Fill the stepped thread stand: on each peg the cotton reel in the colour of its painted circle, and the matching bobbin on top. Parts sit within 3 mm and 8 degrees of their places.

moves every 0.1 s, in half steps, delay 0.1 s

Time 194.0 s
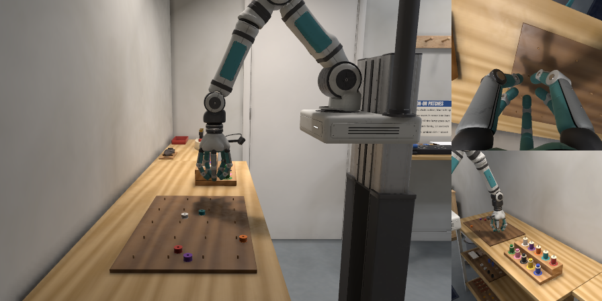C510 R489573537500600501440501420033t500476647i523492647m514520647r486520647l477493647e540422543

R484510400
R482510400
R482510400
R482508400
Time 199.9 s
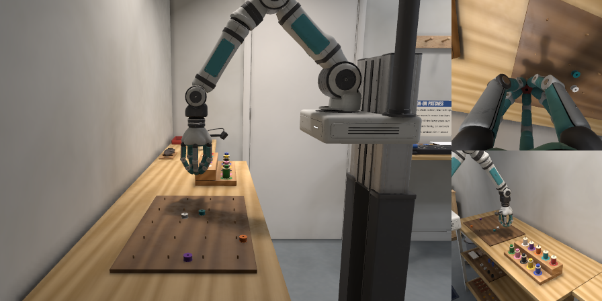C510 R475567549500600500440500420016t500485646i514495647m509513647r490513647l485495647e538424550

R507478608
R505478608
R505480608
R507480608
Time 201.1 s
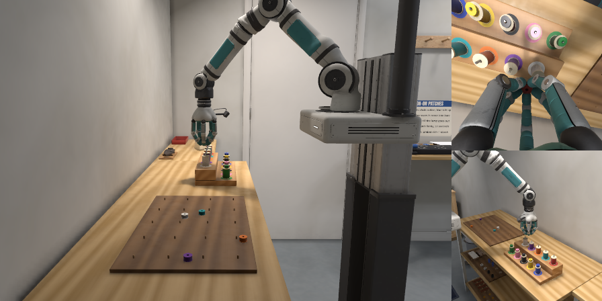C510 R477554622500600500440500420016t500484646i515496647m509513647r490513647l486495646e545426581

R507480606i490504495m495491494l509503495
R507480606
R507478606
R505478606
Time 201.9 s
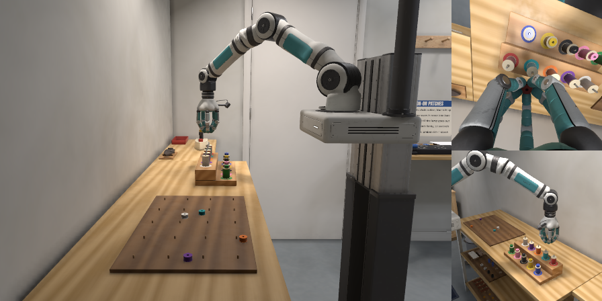C510 R479548670500600500440500420016t500484646i515495647m509513646r490513647l485495646e544443603

R503546554
R503546526
R502534508
R502516498
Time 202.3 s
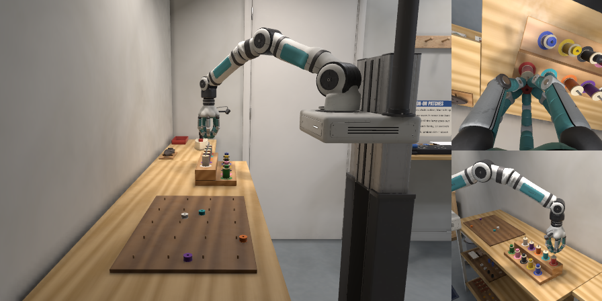C510 R479557678500600500440500420016t500484646i515495647m509513646r490513647l485495646e542453609

hold
R502498498
hold
Rm496491495
hold
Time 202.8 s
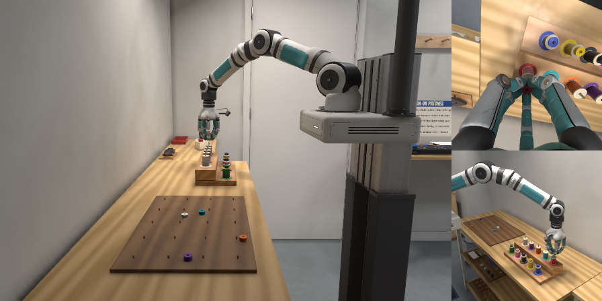C510 R479558678500600500440500420016t500484646i515495647m509513646r490513647l485495646e542453609

R502498496
R502496494
R502496494
hold
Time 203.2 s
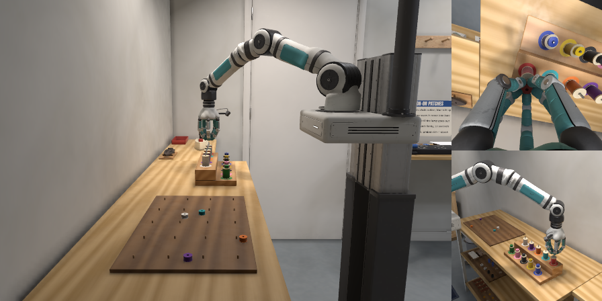C510 R479558677500600500440500420016t500484647i515495647m510513646r490513647l485495646e542453609

hold
hold
R504502498
R504506498
R504510498
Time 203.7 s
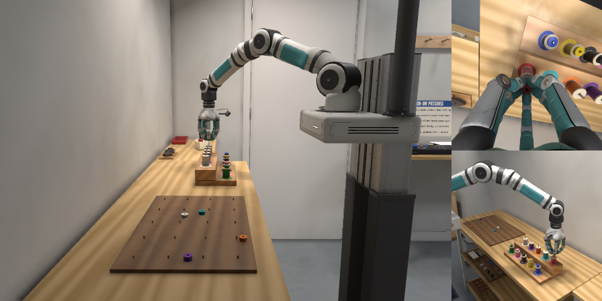C510 R479559677500600500440500420016t500484647i515495647m510513646r490513647l485495646e542453609

R502510498
R502508498
R502508498
R502508498i489504494m495492495r506491494
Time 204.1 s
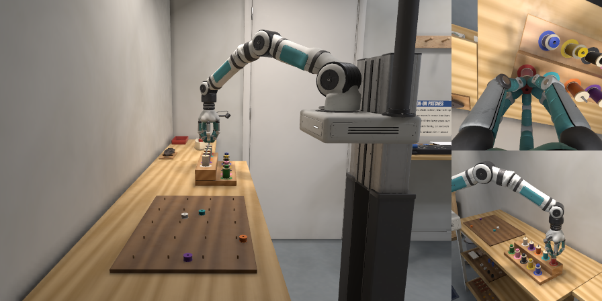C510 R479562677500600500440500420016t500484646i515495647m510513646r490513647l485495646e541455609

R502508498
R502508498
R502506498
R504502498
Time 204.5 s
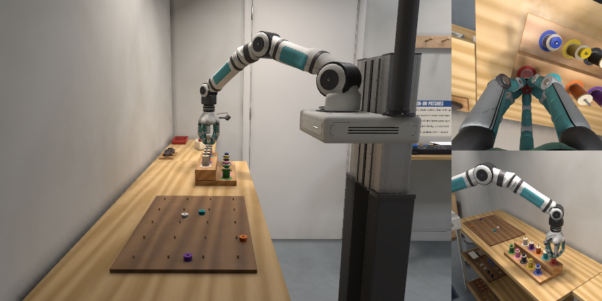C510 R479564677500600500440500420016t500484647i514495647m510513646r490513647l485495646e541456610

hold
hold
R502498498t500503499i495502497m497496498r503495497l505501498
Rt500499500i500500501m500499500r501500500l501500500
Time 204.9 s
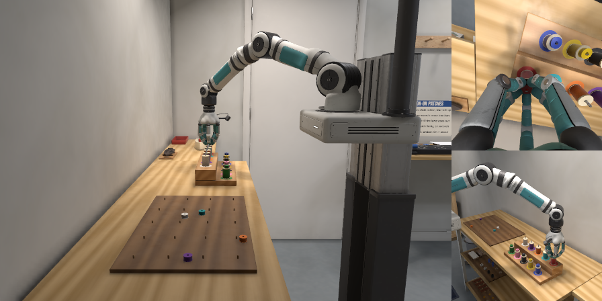C510 R479564677500600500440500420016t500484647i514495647m509513646r490513647l485495646e541456610

Ri501500500m501500500r500501500l499500500
Rm501501500r500501500
Rt500499499i501500499r499500499l499500499
Rm501501499r499501499
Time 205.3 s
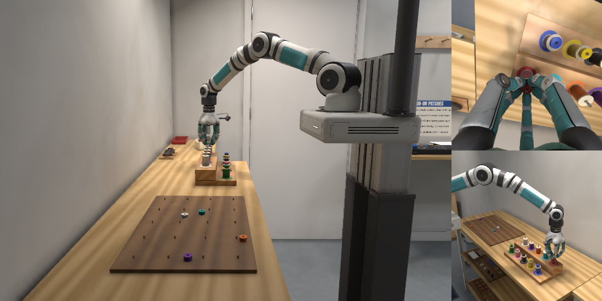C510 R479564677500600500440500420020t500483647i516495647m511514647r489515647l484495647e541456610

Rt500495500i505498500m503504500r497504500l495498500
Rt500493501i508498500m504506500r496506500l493497500
Rm503505500r497504500l494498500
Rt500497500i504499500
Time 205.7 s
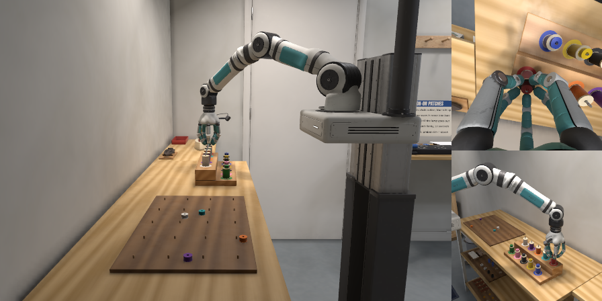C510 R479564677500600500440500420031t500476647i522493647m514519647r486519647l478493646e541456610

hold
hold
R502488498
R502470498
R504452486
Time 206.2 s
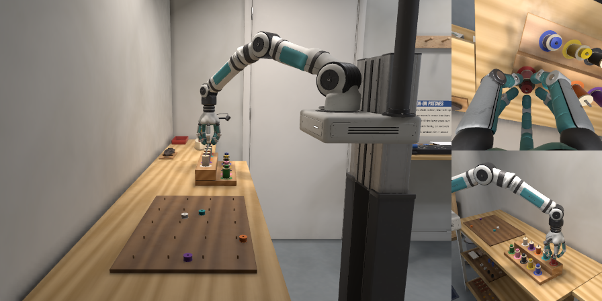C510 R479563677500600500440500420033t500476647i523493647m514520646r485520646l477493646e541454609

R503440462
R502450434
R502474410
R501494398
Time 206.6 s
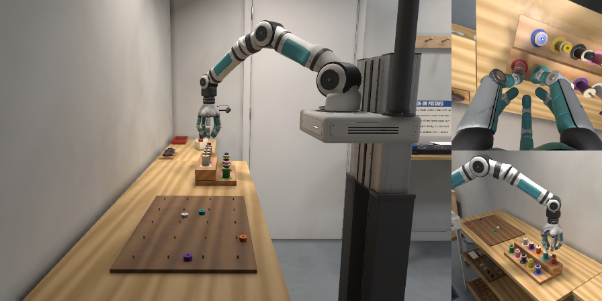C510 R479552667500600500440500420033t500476647i523493647m514520646r485520646l477493646e544441601

R501504394
R503506394
R503506394
R503506394
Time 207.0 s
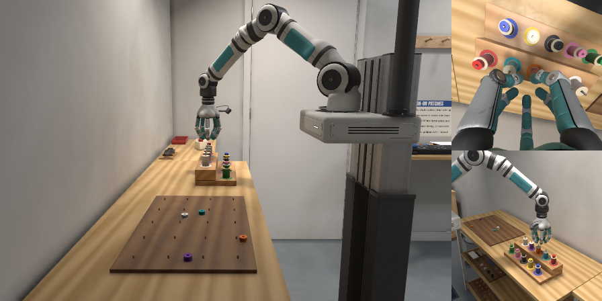C510 R480554643500600501440501420033t500476647i523493647m514520646r485520646l477493646e545431590

R503508394
R503508396
R501506396
R501506394
